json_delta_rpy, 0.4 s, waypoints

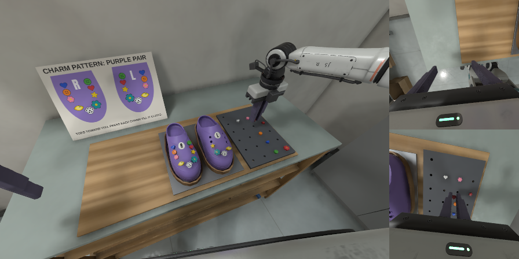R 553 -318 900, 4 -4 -100, 22 -97 5, 13. L 271 368 1022, 0 0 -100, 22 -98 0, 110. Base. Head -7 49. Camera 147 -9 1334, 65 -8 -76, -12 -99 0

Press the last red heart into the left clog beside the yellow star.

{"right": {"position": {"x": -36.6, "y": 66.6, "z": 50.0}, "rotation": {"roll": -5.5, "pitch": -4.8, "yaw": 1.2}, "grip": 0.09}, "left": {"position": {"x": -0.5, "y": 0.0, "z": -0.2}}, "head": {"pan": -0.1, "tilt": 0.0}}
